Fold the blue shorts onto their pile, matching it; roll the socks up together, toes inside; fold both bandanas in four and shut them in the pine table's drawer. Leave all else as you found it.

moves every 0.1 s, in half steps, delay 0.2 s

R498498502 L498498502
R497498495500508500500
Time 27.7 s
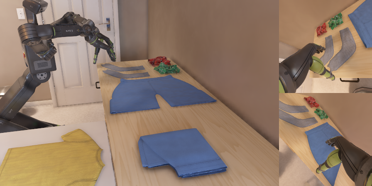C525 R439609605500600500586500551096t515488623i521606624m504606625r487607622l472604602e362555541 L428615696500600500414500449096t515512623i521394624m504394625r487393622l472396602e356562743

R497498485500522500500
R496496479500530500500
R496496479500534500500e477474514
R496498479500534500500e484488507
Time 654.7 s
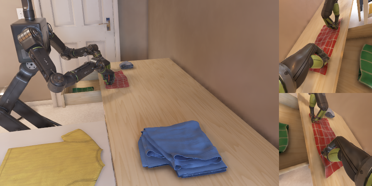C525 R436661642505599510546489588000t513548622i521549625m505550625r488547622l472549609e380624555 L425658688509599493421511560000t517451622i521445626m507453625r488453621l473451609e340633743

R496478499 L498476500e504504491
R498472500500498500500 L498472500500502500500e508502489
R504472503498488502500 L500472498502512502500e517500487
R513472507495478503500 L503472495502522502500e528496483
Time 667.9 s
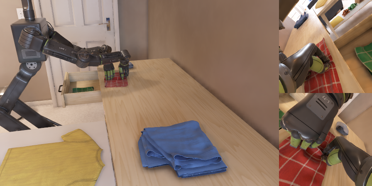C525 R459662670500600501478499598000t515534623i522548625m505549625r487547622l472549609e406605606 L434659663502600497479503598000t515469624i520456624m505454624r488453622l473451609e366626722

Ri497480490
Lt504465484
Rt504533484
Rt504535484m501488495 Lm503509495
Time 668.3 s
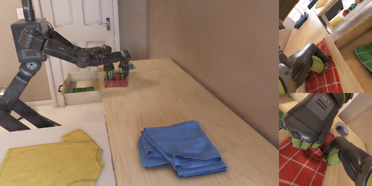C525 R459662670500600502478499598000t515535623i521548625m504549625r487547622l472549609e406606606 L434659663502600497479503598000t515468623i521455624m503454624r488453622l473451609e366626722

R498504498 L496504499
R498496498m501488494 L496494499
R496488497 L498486500502498502500
R496480497t504535483 L498478502
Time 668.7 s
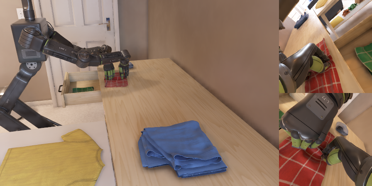C525 R459661671500600502478498598000t516535624i522548625m505549626r487547622l472549609e406605606 L433658663501600497479503598000t515468623i521454624m502454625r488453622l473451609e366626722

R496474499t504536483 L496474499t504465484
R496474499 L498474500
R496474499498500500500 L498476500502500500500
R498474500 L498476500
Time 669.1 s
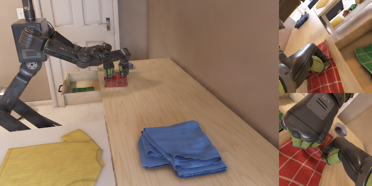C525 R459658670500600501478499598000t515535624i522548625m503549626r487547622l472549609e407605604 L433654663501600498478502598000t515467623i521454624m502454625r488453622l473451609e367625722

R498476500 L498476500
R496476499 L498476500
R496476499 L498476500
R498476500500500502500 L498476500502500500500
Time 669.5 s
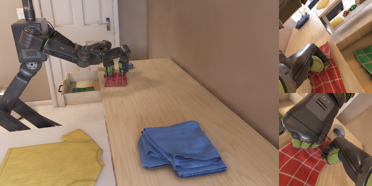C525 R459653670500600500478500598000t516536624i522549625m503549626r487547622l472549609e407604603 L433650663500600499478501598000t515467624i521453624m502454625r488453622l473451609e368623723

R498476502 L498476500
R498476502i496479489 L498476500
R498480500 L498482500
R496490499498500500500 L498490500
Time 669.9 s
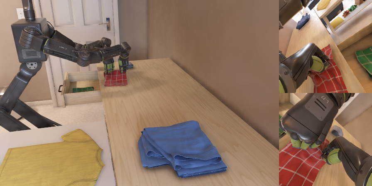C525 R459648670499600500478500598000t516536624i522549625m503549626r487547622l472549609e408602603 L433645663500600499478500598000t515467624i521453624m502454625r488453622l473451609e370621723

hold
hold
hold
hold
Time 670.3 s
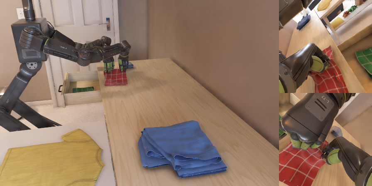C525 R459646670499600499478500598000t516536624i522549625m503549626r487547622l472549609e409601602 L433643663500600499478501598000t515467624i521453624m502454625r488453622l473451609e370620723

R498482500 L498484500502500500500
R496464499 L498468502
R496456499502500498500 L498458502
R494458499 L498460502
R494458499 L498460502
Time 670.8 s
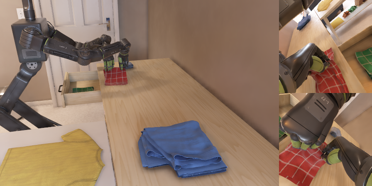C525 R459642670500600500478500598000t516536624i522549625m503549626r487547622l472549609e409600602 L433639663500600500478500598000t515467624i521453624m502454625r488453622l473451609e372619723

R494458501 L495458503
R491456504 L491456506e510478512
R486454507 L487454512e510472522
R479454514 L483454515e507476524
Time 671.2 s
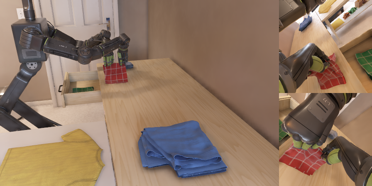C525 R458634671500600501478499598000t516536624i522549625m503549626r487547622l472549609e410598600 L433631663500600500478500598000t515467624i521453624m502454625r488453622l473451609e374615724

R474458517 L478458518
R473458521 L474458519
R475462521 L476462519
R483476513 L483476513
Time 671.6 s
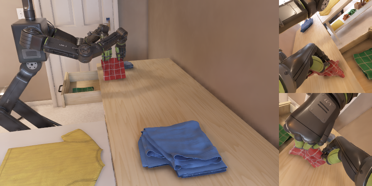C525 R454623674500600501478499598000t516536624i522549625m503549626r487547622l472549609e411595601 L428621667500600500478500598000t515467624i521453624m502454625r488453622l473451609e375610730

hold
hold
hold
L498498498
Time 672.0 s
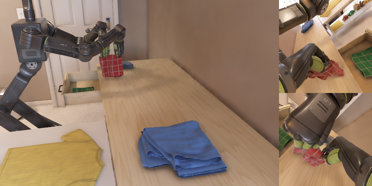C525 R452620676500600500478500598000t516536624i522549625m503549626r487547622l472549609e411594601 L426618669500600500478500598000t515467624i521453624m502454625r488453622l473451609e374610731

R496498499
L498496498
hold
hold
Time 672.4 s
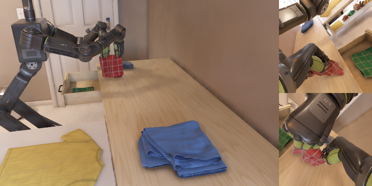C525 R452621676500600501478499598000t516536624i522549625m503549626r487547622l472549609e411594601 L426618669500600500478500598000t515467624i521453624m502454625r488453622l473451609e374610731

hold
hold
hold
hold
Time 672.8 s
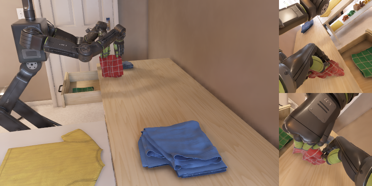C525 R452621676500600501478499598000t516536624i522549625m503549626r487547622l472549609e411594601 L426618669500600500478499598000t515467624i521453624m502454625r488453622l473451609e375610731

hold
hold
hold
hold
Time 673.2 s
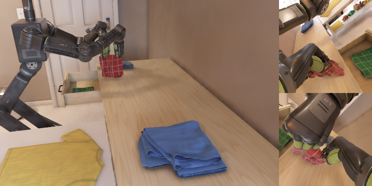C525 R452621676500600501478499598000t516536624i522549625m503549626r487547622l472549609e411594601 L426618669500600500478500598000t515467624i521453624m502454625r488453622l473451609e375610731

hold
hold
hold
hold
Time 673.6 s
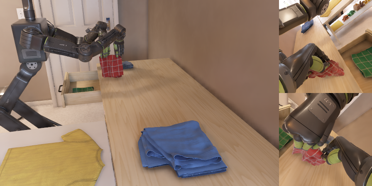C525 R452621676500600501478499598000t516536624i522549625m503549626r487547622l472549609e411594601 L426618669500600500478500598000t515467624i521453624m502454625r488453622l473451609e375610731

hold
hold
hold
hold
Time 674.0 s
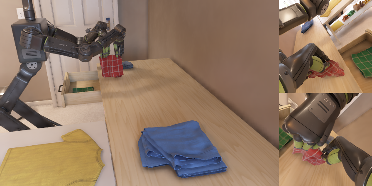C525 R452621676500600501478499598000t516536624i522549625m503549626r487547622l472549609e411594601 L426618669500600500478500598000t515467624i521453624m502454625r488453622l473451609e375610731

hold
R476496515e500500500 L474496517
R454494533498500498500 L450496533
R442494541 L440496543
R442496543 L440496543498500500500
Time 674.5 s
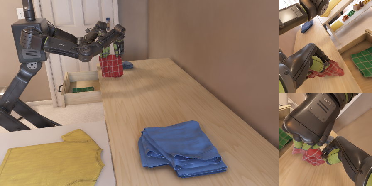C525 R449620678500600500478500598000t516536624i522549625m503549626r487547622l472549609e411595601 L423618671500600501478499598000t515467624i521453624m502454625r488453622l473451609e371611735

R444498542 L442496541
R446498542500500502500 L444498542
R447498540 L444498542
R446500542 L442498543
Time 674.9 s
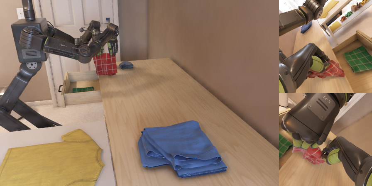C525 R438620686501600500478500598000t516536624i522549625m503549626r487547622l472549609e410597603 L412617679501600500478500598000t515467624i521453624m502454625r488453622l473451609e365614742

R444500543 L442498543
R446500542 L446498542
R446500542 L446498542500500502500
R446502542 L446500544
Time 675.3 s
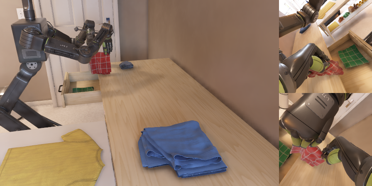C525 R427620695500600500478500598000t516536624i522549625m503549626r487547622l472549609e408599608 L400618688501600500478500598000t515467624i521453624m502454625r488453622l473451609e354616751

R446502542 L446502544e438504534
R446502544e496490528 L446502542
R444500543e503474523 L446502542500500500500
R446502542e506466520 L446502542
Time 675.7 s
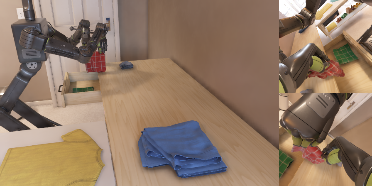C525 R416621705500600500478500598000t516536624i522549625m503549626r487547622l472549609e406601615 L388618698500600500478500598000t515467624i521453624m502454625r488453622l473451609e342616759

R446504544e505462524 L446504544
R448506542e503464527 L448506542
R453508539e498470528 L453508539
R456512536e496474530 L456512536
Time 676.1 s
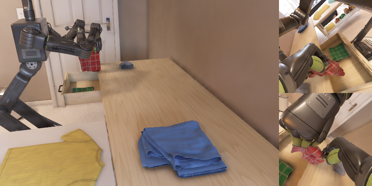C525 R404622715500600500478501598000t516536624i522549625m503549626r487547622l472549609e407594620 L377619708501600500478500598000t515467624i521453624m502454625r488453622l473451609e326614767

R461518531e494480527 L459520532
R461524529e492484527 L461524531
R463530529e490486529 L463530529
R466534528e488490528 L466534528500500500500
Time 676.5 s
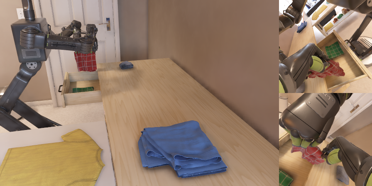C525 R394625723500600500478501598000t516536624i522549625m503549626r487547622l472549609e407589625 L367622716500600500478500598000t515467624i521453624m502454625r488453622l473451609e309611770

R470538524e486502528 L468540524
R476540519 L473542521
R483542515 L480540516
R489536512 L487536512
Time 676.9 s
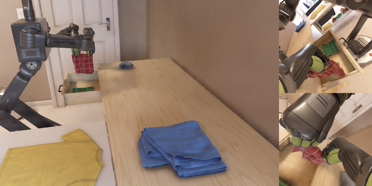C525 R387633730500600500478500598000t516536624i522549625m503549626r487547622l472549609e404587631 L360630722501600499478501598000t515467624i521453624m502454625r488453622l473451609e295614766

R492536509 L490536508
R492536507 L491536506e480516477
R495536505 L493536505
R495536503 L493536503
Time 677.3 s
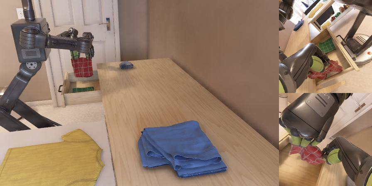C525 R384641733500600500478500598000t516536624i522549625m503549626r487547622l472549609e401592634 L357639726500600499478501598000t515467624i521453624m502454625r488453622l473451609e288618761

R498536502 L494536501
R498534500 L496534499
R498520498 L498522500
hold
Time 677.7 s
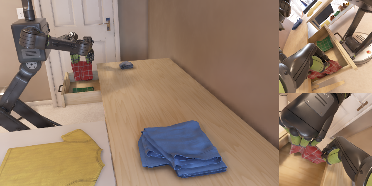C525 R383650734500600500478500598000t516536624i522549625m503549626r487547622l472549609e399596635 L356647727500600499478501598000t515467624i521453624m502453625r488453622l473451609e284621757

hold
hold
R500498498
hold
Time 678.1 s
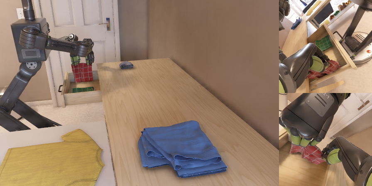C525 R383653734500600500478500598000t516536624i522549625m503549626r487547622l472549609e398598635 L356650727500600499478501598000t515467624i521453624m502453625r488453622l473451609e283621756

hold
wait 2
R503500486502500500500 L503500484504500501500
R505504475506500501500 L506504473508500502500
R509508467508502502500 L507508467508500502500
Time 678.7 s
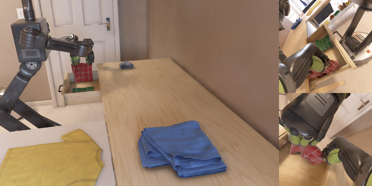C525 R383653734500600500478500598000t516536624i522549625m503549626r487547622l472549609e398598635 L356650727500600500478501598000t515467624i521453624m502453625r488453622l473451609e283621756

R509510467506500501500 L507510469506500501500
R506510471504500501500e512506470 L505512468506500501500
R506512473504500501500 L504512470506500501500
R506512471506500501500 L504512470506500501500
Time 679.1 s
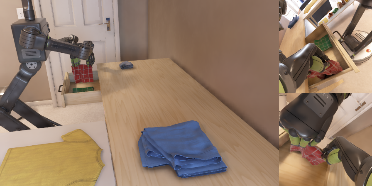C525 R385654729499600504478496598000t516536624i522549625m503549626r487547622l472549609e401600628 L358652722499600505479495598000t515467624i521453624m502453625r488453622l473451609e287622757

R507514469506500501500 L504514470506500501500
R506514471506500501500 L504516470
R506516473504500501500 L504516472504500501500
R503518474504500501500 L503516474506500501500
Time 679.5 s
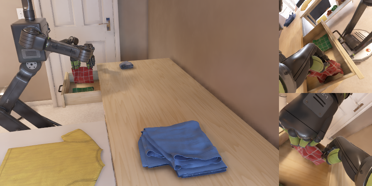C525 R386657723499600508479492597000t516536624i522549625m503549626r487547622l472549609e404603621 L359655716498600509479491597000t515467624i521453624m502453625r488453622l473451609e290625756

R503518474504500501500 L503518474
R505518475506500501500 L504518472504500501500
R505518475 L504518472504500501500
R506518473504500501500 L503518474504500499500
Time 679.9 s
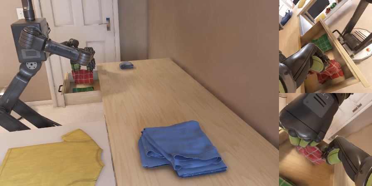C525 R387662718498599511479489597000t516536624i522549625m503549626r487547622l472549609e404606614 L360659711497599512479488597000t515467624i521453624m502453625r488453622l473451609e293628754

R503518474504500501500 L503520474504500501500
R503518474504500501500 L503518474506500501500
R505520475506500501500 L503518474506500501500
R505520475506500501500 L503518474506500501500
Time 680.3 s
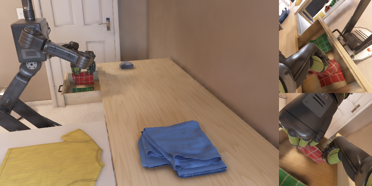C525 R388666713497599514479485597000t516536624i522549625m503549626r487547622l472549609e404609608 L361664705496599515479485597000t515467624i521453624m502453625r488453622l473451609e296632750

R505518475506500501500 L503518474
R505518475 L501518474504500499500
R503518474504500501500 L501520474506500499500
R505518475506500501500 L503520474506500501500
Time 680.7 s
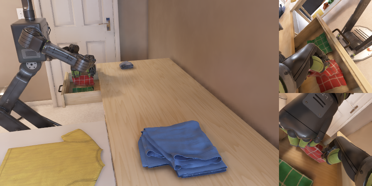C525 R390670708496598518479481596000t516536624i522549625m503549626r487547622l472549609e403612602 L363668700495598518479481596000t515467624i521453624m502453625r488453622l473451609e299636746

R505520475506500501500 L503518476506500501500
R505520475506500501500e497504477 L503518474506500501500
R505518475506500501500 L501520474506500501500
R505520475508500502500 L503520476506500501500
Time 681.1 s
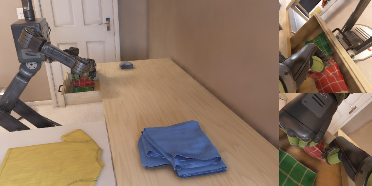C525 R391675703495597522479478595000t516536624i522549625m503549626r487547622l472549609e402615596 L364672696495597523479477595000t515467624i521453624m502453625r488453622l473451609e301639742

R503520476508500502500 L503520478506500501500
R504518480506500501500 L503518478506500501500
R504514482504500501500 L500516482506500501500
R504514482504500501500 L501514484506500499500
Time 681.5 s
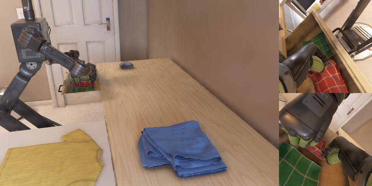C525 R392679698494596527480473594000t516536624i522549625m503549626r487547622l472549609e401616591 L365677691494596527479472594000t515467624i521453624m502453625r488453622l473451609e304641738

R503514484506500501500 L501514484506500499500
R503516484508500502500 L501516484506500501500
R503516486508498502500 L501514486506500501500
R502508492 L500508490
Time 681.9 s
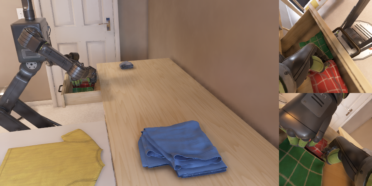C525 R392683694493595530480469593000t516536624i522549625m503549626r487547622l472549609e399619587 L366681688493595531479468593000t515467624i521453624m502453625r488453622l473451609e306643734

L497502495502500500500
hold
R500498500
L498498500
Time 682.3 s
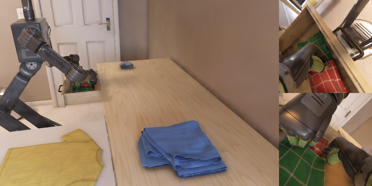C525 R393685693492594533480466592000t516536624i522549625m503549626r487547622l472549609e396622585 L366683686492594534480465592000t515467624i521453624m502453625r488453622l473451609e307644732

hold
Rt503534484i496479489m502488493 Lt504467485
R498500498t502524490i498488494m502496496r500506500l499506501 L496500497498500500500t503476491i499509495m502503497r499496500l498495501
R499502496t500503498i499506500m500510499r500512500l498515501e505496497 L497502495t501495498i500491500m501488500r499486501l498488501
R499500496498500498500t498488500i499518500m499518499r499521500l499522501e508490500 L497500495496500499500t500509501i500481501m500478501r499480501l499482500
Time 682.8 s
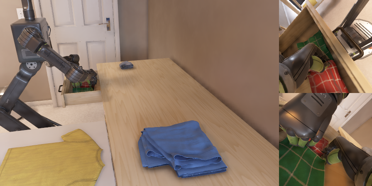C525 R393685693492594533480466592000t516536624i522550626m505549626r487547622l472549609e396622585 L366683686492594534480465592000t515467624i521453624m502453625r488453622l473451609e307644732

R499496496496500497500t498484501i499518499r500515500l501515499 L499496496496500499500t499513501i499480501m501483500r500480501l501481499
R499494496496500499500i498516500m500513500r501509499 L500492498496500499500t499514502i499483501m501487500r501489499l501488499
R499494496496500499500t500494501i499507500m500506500r501505500l501504499 L501492496496500499500t500506501i499492500
Ri499502500 Lt500501500i500498500
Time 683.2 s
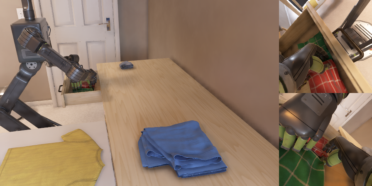C525 R393686692494595532479468592026t515526624i522567625m504566625r487567622l472569610e397620585 L366683685493595531480468592025t515474624i521434625m504433625r487431623l472430609e306644732

R498496498 L500498498
hold
Lm500501500
hold
hold
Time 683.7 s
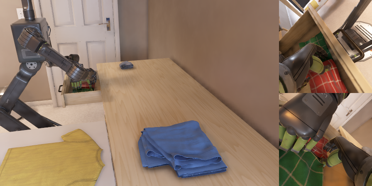C525 R393685691494595530479469593033t515523625i521571625m504571625r488571622l472573609e398619585 L366683684493595530480469593032t515477624i521430626m504430625r488429622l472428609e306644732

hold
hold
hold
L500498500
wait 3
R498488500496500499500 L498488498496500499500
R498478500490502498500 L499478496491500496500
R500470500490502498500 L499472496491500496500
R498470498492500500500 L498472498492500498500
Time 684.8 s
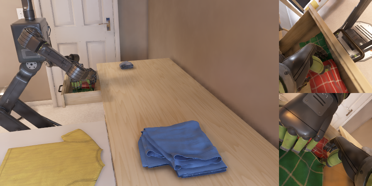C525 R393684691494595529479470593033t515523625i521571625m504571625r488571622l472573609e399618585 L366682684493595529480470593032t515477624i521430626m504430625r488429622l472428609e306644732

R499472496494500501500e516476501 L500472500494500499500
R501470494494500499500 L500470500494498499500
R500464490488502498500 L497464504490498498500
R499456485484504497500 L496456509484498497500
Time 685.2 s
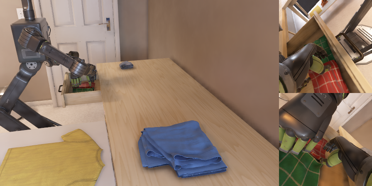C525 R393679691495597523480476595033t515523625i521571625m504571625r488571622l472573609e403612586 L366676684495597523479476595032t515477624i521430626m504430625r488429622l472428609e306644733

R500454480484506497500 L493456515484498497500
R501456476486504497500 L490458516486498497500
R501456474488504498500 L490458516488498498500
R502458472490504498500 L490458516490498498500
